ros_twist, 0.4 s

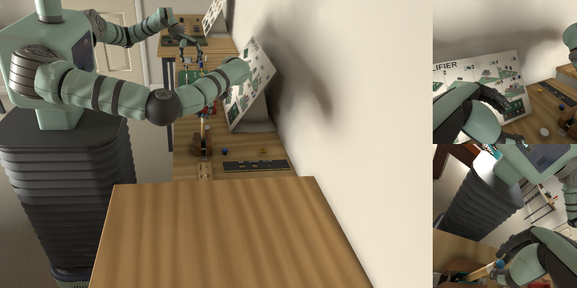R 467 -45 150, -1 0 -100, -87 49 1, 16, tips 13 25 105, 20 53 105, 5 54 105. L 425 226 243, 0 -64 -77, -100 0 0, 44, tips 12 -11 105, 20 -68 106, 5 -68 106. Base. Camera 429 -927 673, 8 80 -59, 100 -7 3

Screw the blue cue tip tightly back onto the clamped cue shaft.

right_twist: {linear: {x: 0.000, y: 0.002, z: 0.002}, angular: {x: 0.00, y: -0.01, z: 2.05}}
right_gripper: {position: 0.016}
right_thumb: {thumb_x: 0.000, thumb_y: 0.000, thumb_z: 0.000}
right_index: {index_x: 0.000, index_y: 0.000, index_z: 0.000}
right_middle: {middle_x: 0.000, middle_y: 0.000, middle_z: 0.000}
left_twist: {linear: {x: 0.000, y: 0.001, z: 0.000}, angular: {x: 0.00, y: 0.00, z: 0.00}}
left_gripper: {position: 0.044}
left_thumb: {thumb_x: 0.000, thumb_y: 0.000, thumb_z: 0.000}
left_index: {index_x: 0.000, index_y: 0.000, index_z: 0.000}
left_middle: {middle_x: 0.000, middle_y: 0.000, middle_z: 0.000}
cmd_vel: {linear: {x: 0.000, y: 0.000}, angular: {z: 0.000}}
